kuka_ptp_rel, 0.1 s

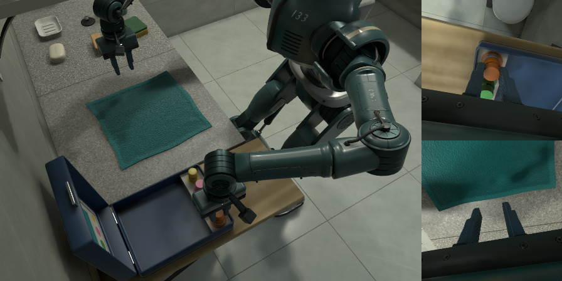R joints 113 19 -125 64 -58 77 -66, 583 -160 105, 1 0 -100, 98 18 1, 36. L joints 114 60 -121 86 -77 81 -62, 491 396 72, 0 -1 -100, 99 11 0, 25. Torso joints 327. Base. Camera 632 701 837, -22 -54 -81, -93 38 0

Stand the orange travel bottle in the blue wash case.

L: GRIP(35.0)
